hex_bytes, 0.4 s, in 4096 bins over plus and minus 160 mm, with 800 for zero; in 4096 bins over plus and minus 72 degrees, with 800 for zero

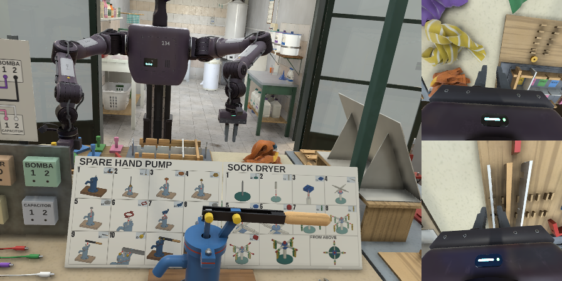R -486 574 1181, 0 100 0, -9 0 100, 23. L 120 470 1350, 0 100 0, -100 0 -10, 21. Base. Camera 664, 3 34 94, 100 -8 0

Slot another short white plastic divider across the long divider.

80280888B803800806C98800800800800800800CE9800800800
